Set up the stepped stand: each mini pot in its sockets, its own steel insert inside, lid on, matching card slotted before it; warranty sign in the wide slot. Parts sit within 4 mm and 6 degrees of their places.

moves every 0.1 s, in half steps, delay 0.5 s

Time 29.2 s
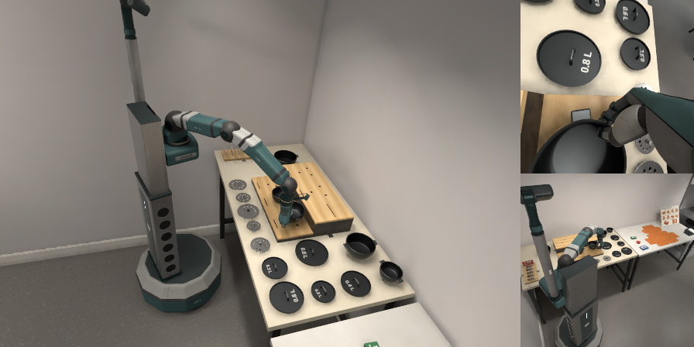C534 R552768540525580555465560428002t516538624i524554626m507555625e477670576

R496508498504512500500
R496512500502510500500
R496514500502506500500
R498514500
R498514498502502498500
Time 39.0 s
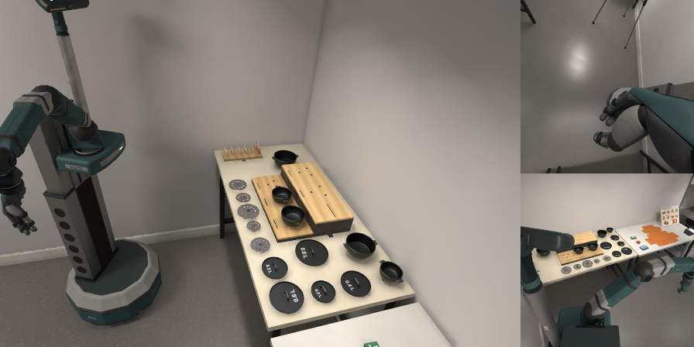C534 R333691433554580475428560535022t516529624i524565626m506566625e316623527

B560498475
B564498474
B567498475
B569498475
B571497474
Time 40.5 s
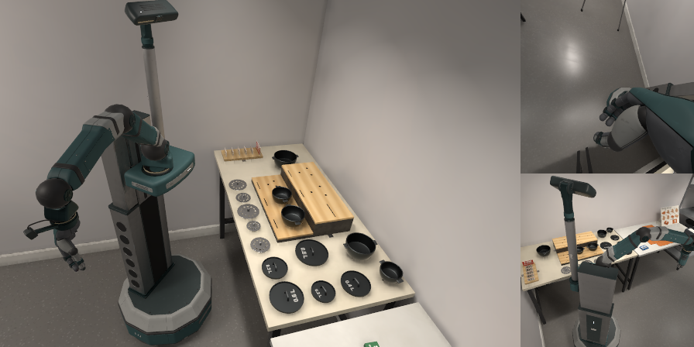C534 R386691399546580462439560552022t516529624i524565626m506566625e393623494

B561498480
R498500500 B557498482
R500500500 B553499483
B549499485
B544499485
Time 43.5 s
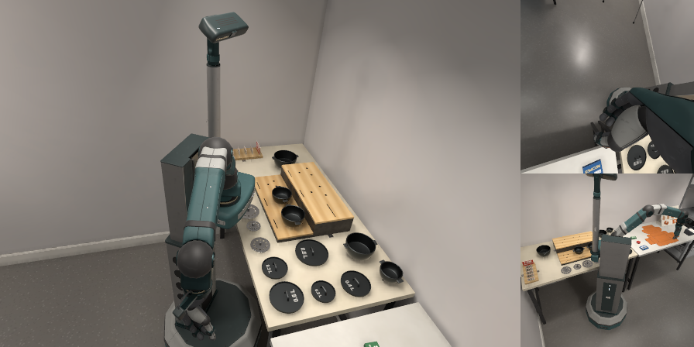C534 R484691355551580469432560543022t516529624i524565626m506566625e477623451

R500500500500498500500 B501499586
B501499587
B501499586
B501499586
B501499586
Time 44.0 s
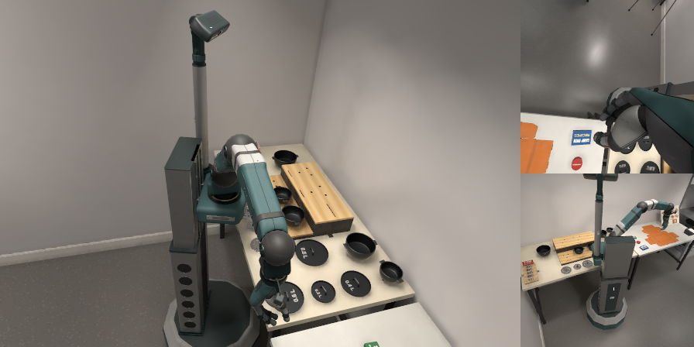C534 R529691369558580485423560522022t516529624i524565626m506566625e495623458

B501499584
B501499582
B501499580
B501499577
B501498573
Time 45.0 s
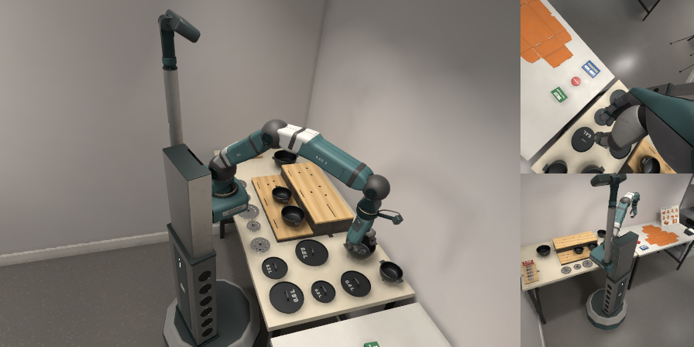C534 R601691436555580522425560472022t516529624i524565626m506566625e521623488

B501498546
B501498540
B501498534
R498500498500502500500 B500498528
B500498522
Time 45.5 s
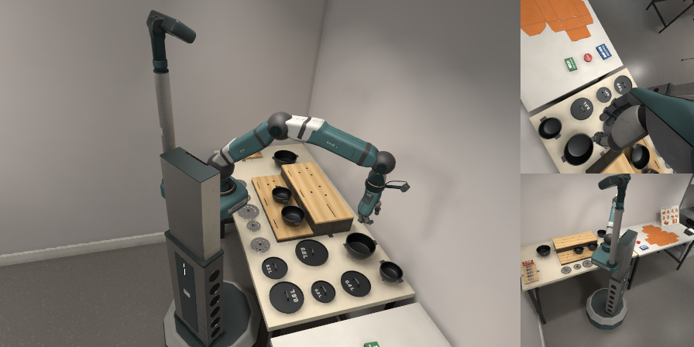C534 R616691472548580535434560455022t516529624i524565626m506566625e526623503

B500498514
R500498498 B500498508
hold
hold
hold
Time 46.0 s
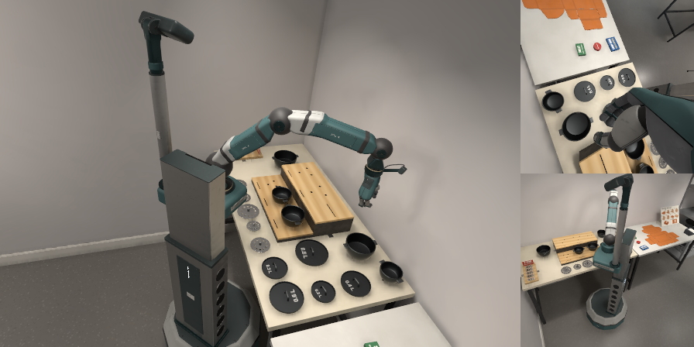C534 R621691494543580541441560446022t516529624i524565626m506566625e527623513

hold
R500524500 B500500500
R500554500
R502580500
R502596500
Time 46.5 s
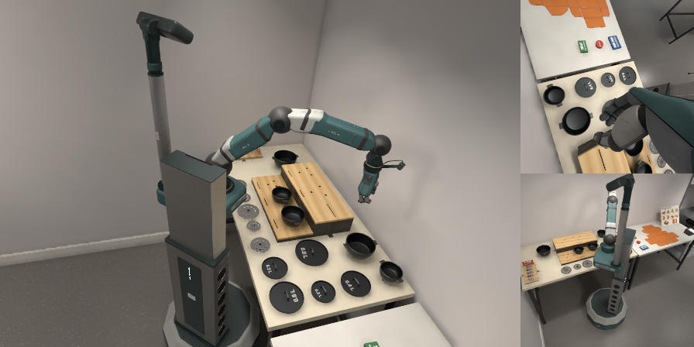C534 R621691498542580542442560444022t516529624i524565626m506566625e527623515

R502604498
R502606498
R500606498
R500606500
R500606500
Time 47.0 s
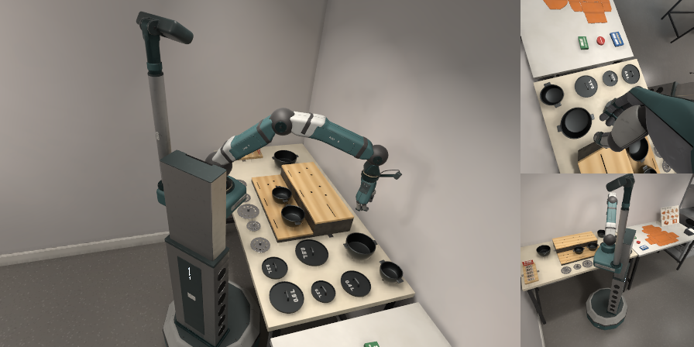C534 R621704498542580542442560444022t516529624i524565626m506566625e528625514

R502606500
R502604498
R500602498
R500586498
R500564500
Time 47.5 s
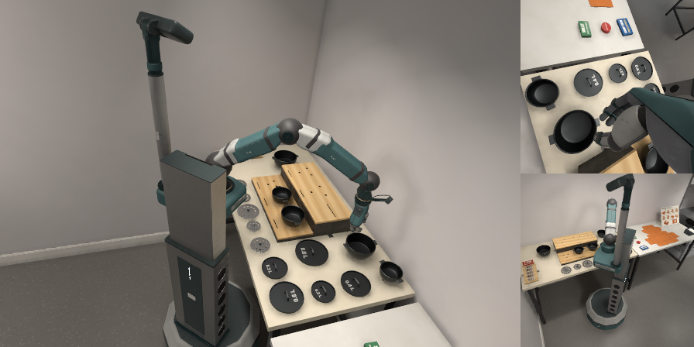C534 R622732498542580542442560444022t516529624i524565626m506566625e535633513

R500534500
R500512500
hold
hold
R500516500
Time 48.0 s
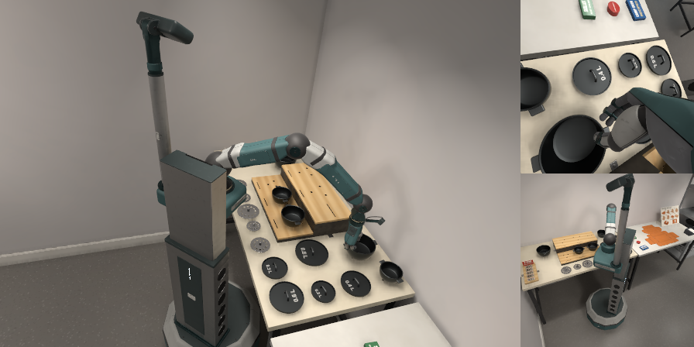C534 R622758498542580542442559444022t516529624i524565626m506566625e543647511

R500536500500500502500
R502548502
R504550504
R504550506
R504548506
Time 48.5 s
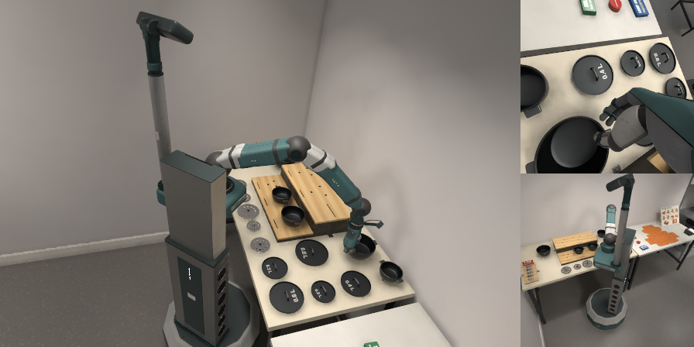C534 R622761498542580542442560444022t516529624i524565626m506566625e545649510

R504540504
R504528504
R502514502500498498500
hold
R498500500500500500500
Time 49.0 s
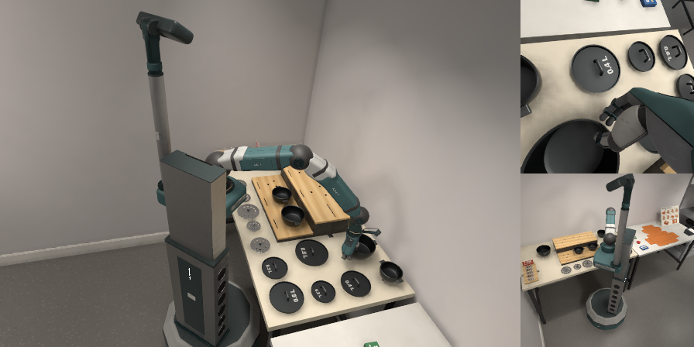C534 R623774499541581542442559444022t516529624i524565626m506566625e548658510

Rt500504500i500495500m500495500
R500500500
Ri500494500m500495500
Rt499499500i500494500m500495500
Ri500494500m500495500
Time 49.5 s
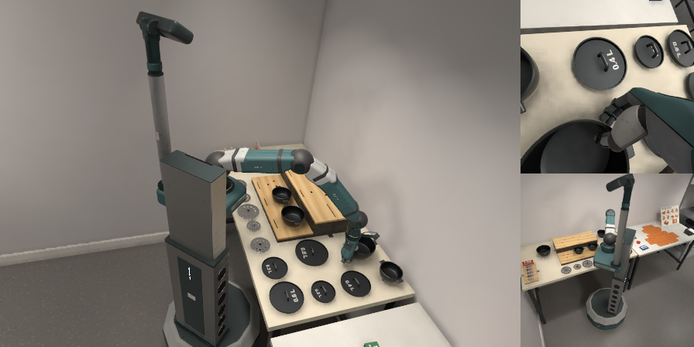C534 R624779499541580543442559444022t516529624i524565626m506566625e550663510

Ri500494500m500495500
Ri500499499m500495500
Rm500495500
Rt500502500i500497499m500500499
Rt501508498i499493499m500497498
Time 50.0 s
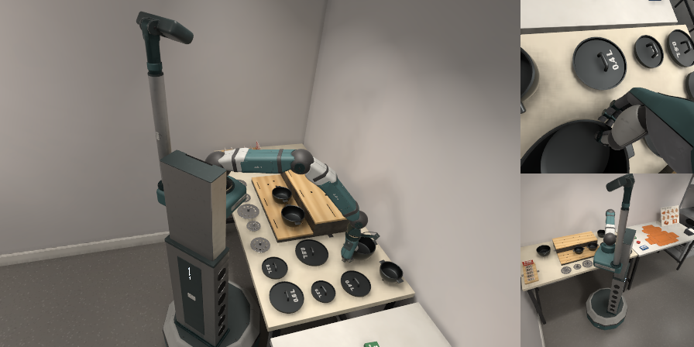C534 R624779499541580543442559444012t515531624i524558626m506559625e550663510

Rt502515495i498490497m500494496
Rt502518494i497489496m499491496
Rt501514496i497489496
Rt500511497m499491495
Rt500509497i497488495
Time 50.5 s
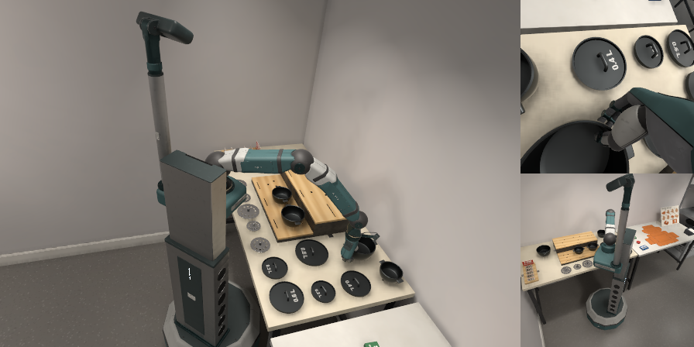C534 R624780499541581543442559444010t515530624i524555626m506555625e550663510

Rm500491495
hold
R500494500
R500480500
R500458502
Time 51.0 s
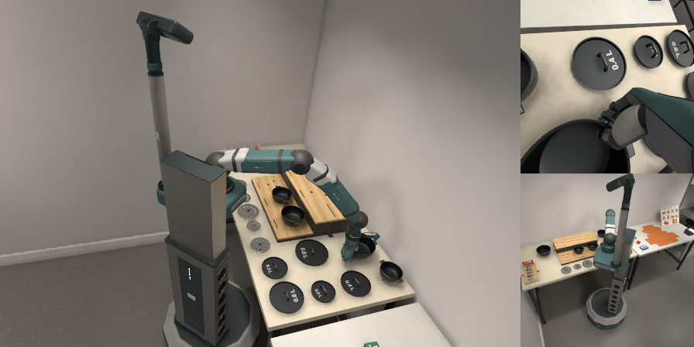C534 R624780499541581543442559444002t516537622i524554626m506554625e550664510

R500430508500496498500
R494408516500492498500
R491404534500486496500
R487408554500480496500
R485422574500472498500
R484436586500468498500
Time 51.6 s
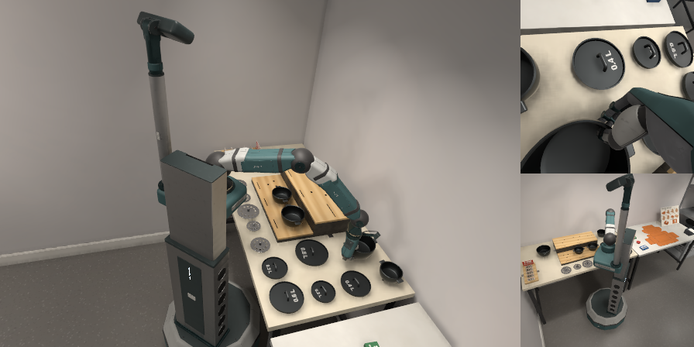C534 R624777500540581543441559444003t516537622i524554626m506555625e549661511

R482450594500464498500
R482460598500462498500
R480470598500462498500t500508498m499489494
R482476598500462498500
R482480598500462498500
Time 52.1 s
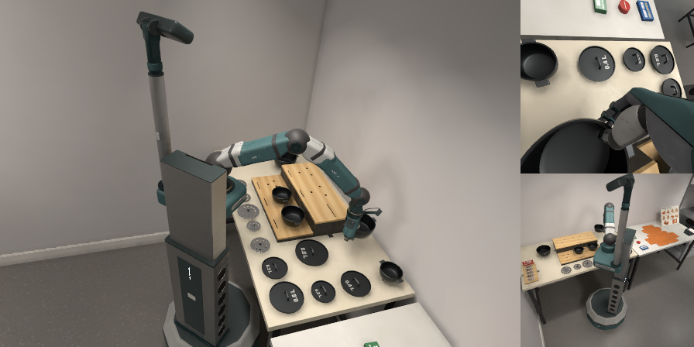C534 R621755512534581549451559436003t516537622i524555626m506555625e543644517

R482484596500462498500
R482488596500462498500
R482492596500462498500
R484494596500464498500
R484496596500464498500
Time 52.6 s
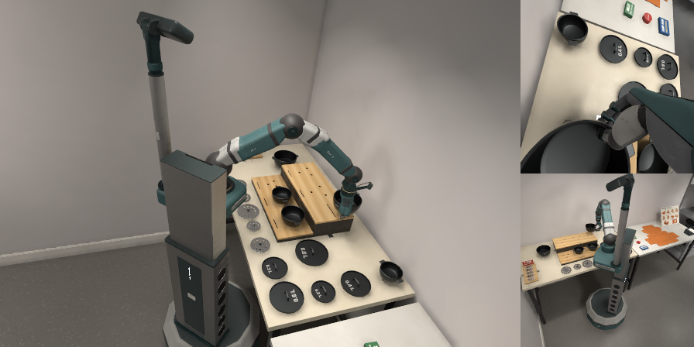C534 R616746539516580557475560424003t515537622i524554626m507555625e538635530

R484498596500462500500
R482500596500462500500
R482500596500462498500
R482500598502462498500
R484502600502464498500
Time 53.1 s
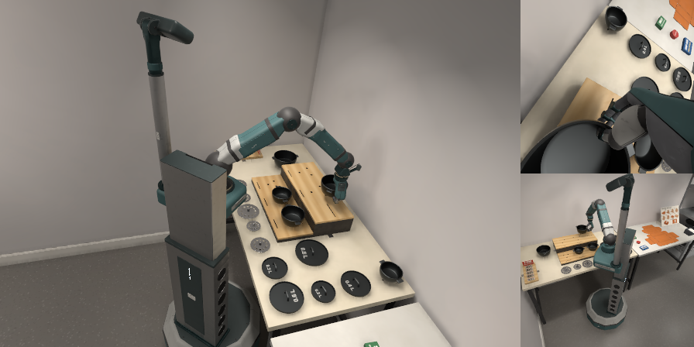C534 R610745566496580560503560420003t515537623i524554626m507555625e537635542

R482504600500464498500
R482506602500462500500
R482506602500462500500
R484506598502466498500
R486504588502470498500
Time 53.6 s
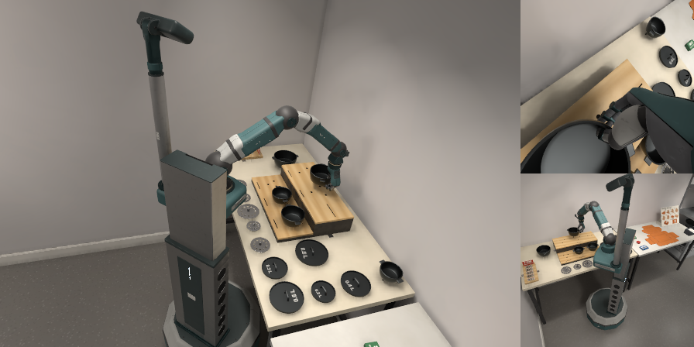C534 R605746592475580555531560426003t515537623i524554626m507555625e536639555

R487502566500476500500
R493500546500484500500
R496498522500492500500
hold
hold
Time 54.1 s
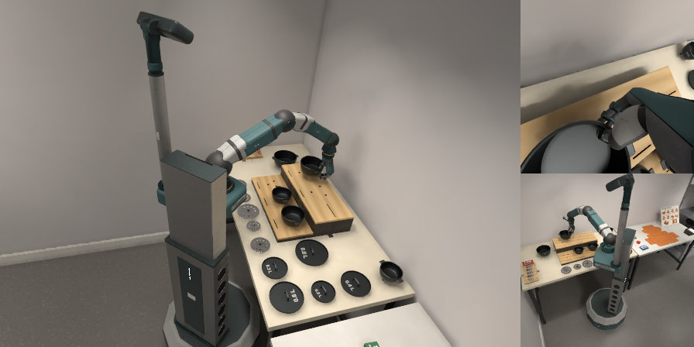C534 R599749620458580544554560441003t515537623i524554626m507555625e535650569

R502492498502500500500
R502494498t499508498m499488493
R500494498502500502500
hold
hold
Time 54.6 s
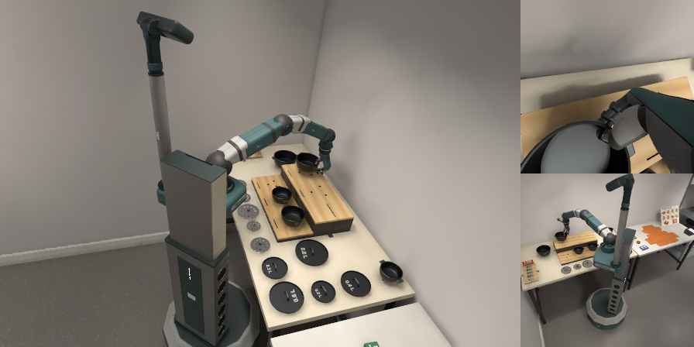C534 R597750631453580538561560449003t515537623i524554626m507555625e535658575

hold
R498492496
R498492496502500504500t502508498i498490496
hold
hold
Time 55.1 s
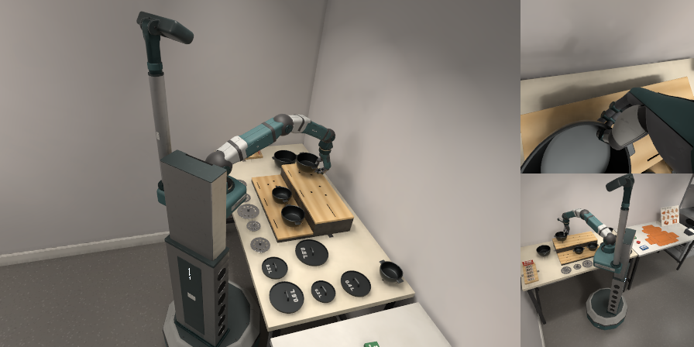C534 R597750631453580538562560449004t514536623i524554626m507555625e535657575

R500496498500506506500m498486492
R500498496500510506500
R500498496500512506500
R500498494500514506500t502509497i498493497
R500498494500514506500
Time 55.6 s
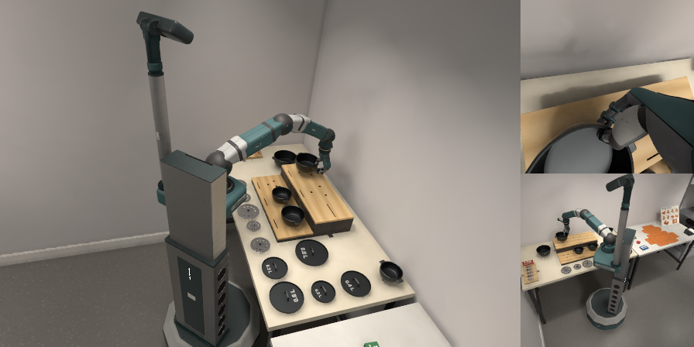C534 R597750631453580538562560449003t514536623i524553625m508556625e534657575

R500500494500514506500
R500500496500514506500
R502498496500512506500
Rt503509498m496486492
hold
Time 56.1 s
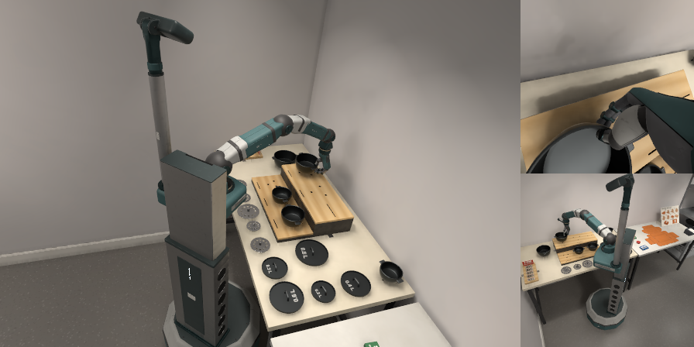C534 R597751631455580541556561443003t514535623i524552625m509555625e535658575

R500494494
hold
hold
Rt500511497m496489493
hold
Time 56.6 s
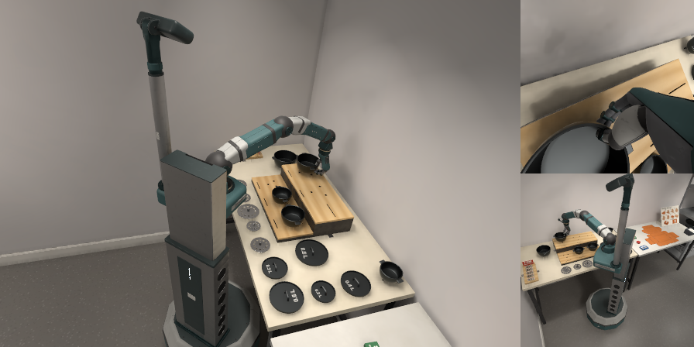C534 R597752631458579544548560436003t515535623i524553625m509554625e535660576

R504494494t498511496m498492495
R506494494t497510497i497488496m500495498
hold
hold
Rt495510497
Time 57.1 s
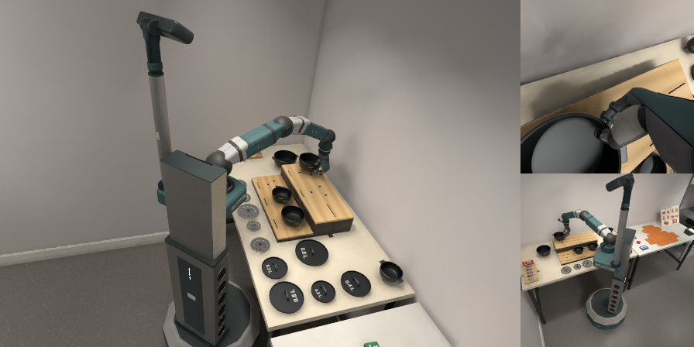C534 R597752631457579543548560436003t518535624i524554625m508551623e535660576

hold
R502494496506498500500
R502492496506492500500
R504492496506488500500
R504492496506486500500
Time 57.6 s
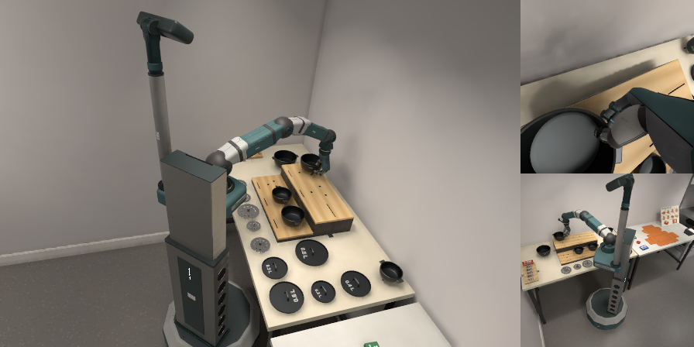C534 R597752630457579543547560436003t519535624i526557627m506551623e535661575

R504492496506484500500
R504490496506484500500i496486494m499495497
R502490496506484502500
R502492496504484502500
R502492496504486502500
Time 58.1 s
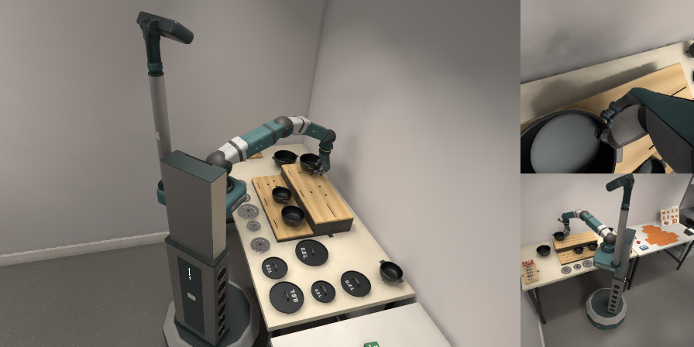C534 R597752630456579542551561439004t517535624i526556627m506551623e535660575

R504492498506486500500
R504490498506484500500
R502492496504484502500i496489496m500491496
R500494496504484502500
R502494498504484502500t499513495m499493497
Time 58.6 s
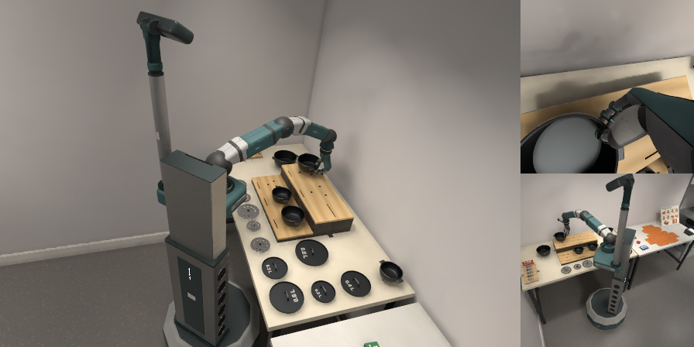C534 R597751630450579536560561448004t516535624i526555626m506552623e536661575

R502492498504484502500
R502492498504484502500
R502492498504486502500m500495498
R500492498504486502500
R500492496504490502500
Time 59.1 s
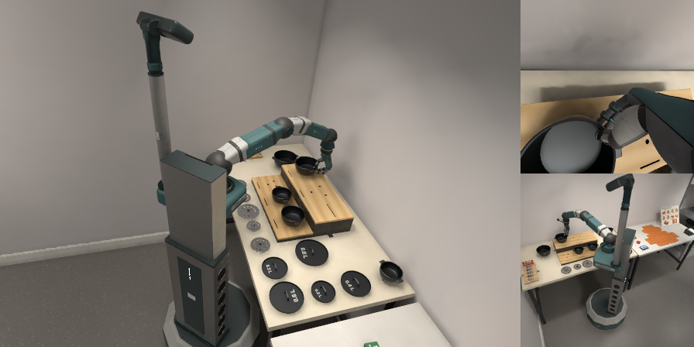C534 R598750630447579530567561458005t516533624i525554626m507553624e536661575

Rt497514496i496487495m500497498
hold
hold
R502502498
R502506498
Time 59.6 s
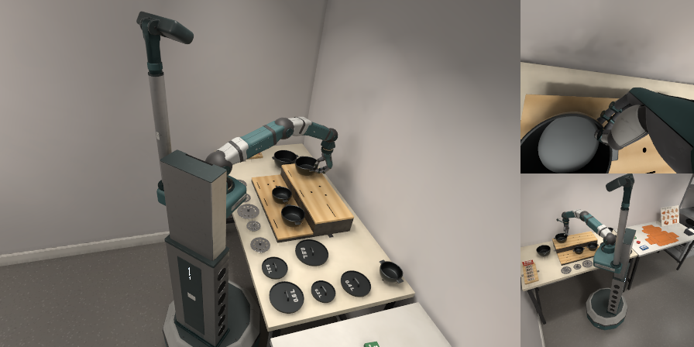C534 R598750630444579523573561468005t517533624i525555626m506551624e536662575

R500504498
R498500498
Rt496512496i497486494m500497499
hold
R496502498500498502500t497509497i498489496m500498500
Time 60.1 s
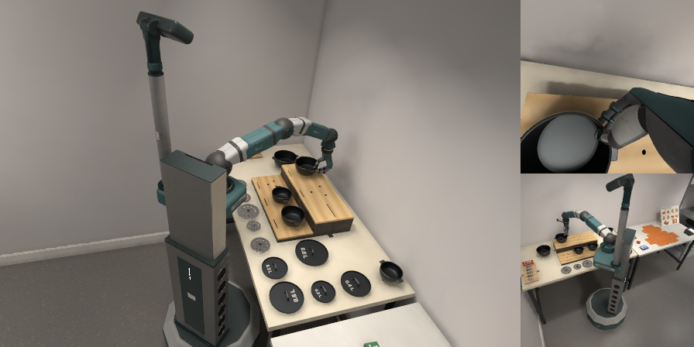C534 R598750630443579522573561469005t516534624i524556626m506551623e536662575

Rt499503499i499496499m500499500
R498498500t500499500i499501500m500501500
Rt500496500i500503500m500503499
R498498498t500495500i500506500m500506500
Rt499493500i500509499m500509501
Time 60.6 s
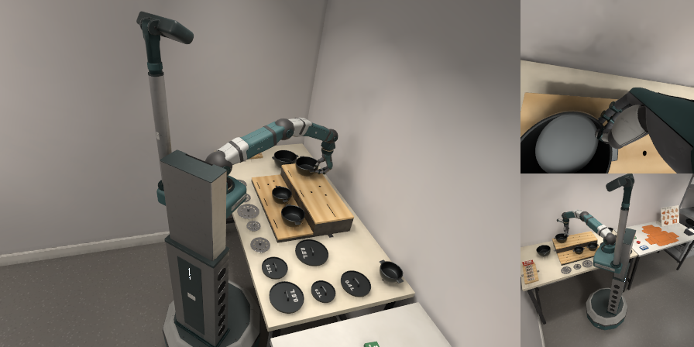C534 R598751630443579522573561469004t516535624i524556626m506551623e536663575

R500496498500500500500t499496500i499506498m500508501
R506480494500502500500t499501500i499502499m500506501
R510458490t499501500m500505501
R502438496502498498500
R488428510504492494500
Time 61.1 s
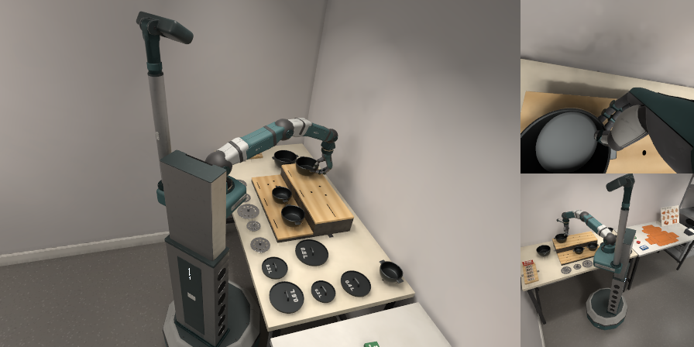C534 R598751630443579521573561470013t516530624i525561627m506556624e536663575

R465434531508480488500
R443450547514470480500
R419474564519456472500
R401496576521446466500
R394516582523444462500
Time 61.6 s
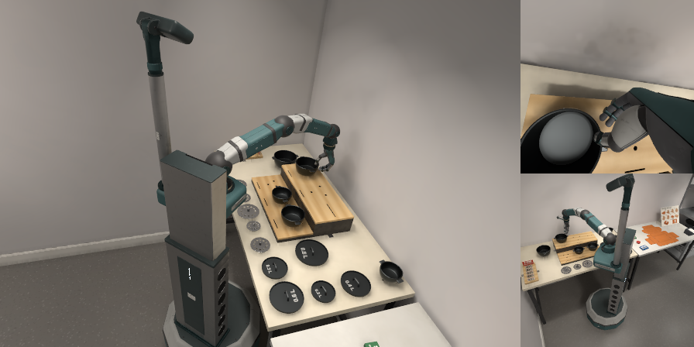C534 R599741629444580522574560471021t515529624i524565626m506565625e536658574

R394528584525444460500
R396538582525446460500
R396546582523448460500
R394550582525448460500
R393554580525452458500
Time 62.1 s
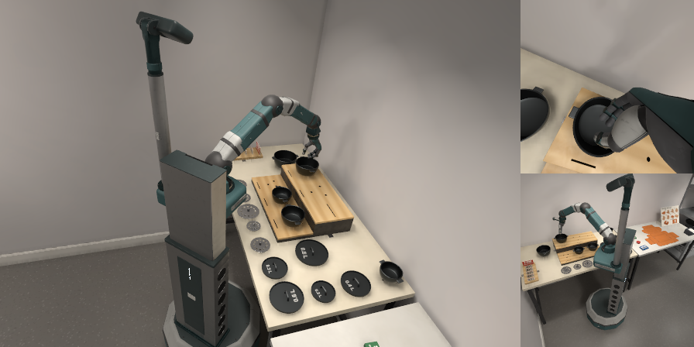C534 R580734644457589516590542510021t515529624i524565626m506565625e521636575

R395558578525454458500
R397562576525456458500
R397564576527458459500
R399568574529462459500
R403568572529464459500
